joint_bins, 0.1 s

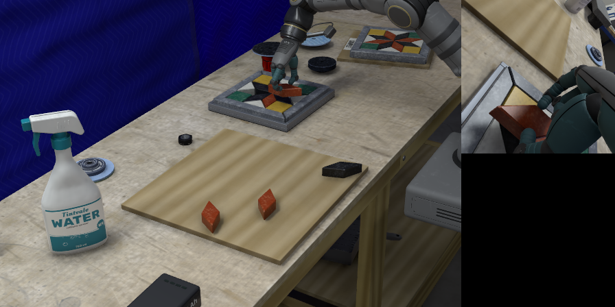R joints -20 41 -40 75 62 85 -108, 535 58 65, -3 0 -100, 16 99 0, 17, tips 14 18 91, 14 58 92, 5 38 53. Torso joints 510. Base. Camera -273 1466 802, 50 -72 -49, -83 -55 -4

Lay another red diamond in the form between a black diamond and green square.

136 135 129 119 129 134 124 6 128 128 128 128 128 128 128 128 128 128 128 128 128
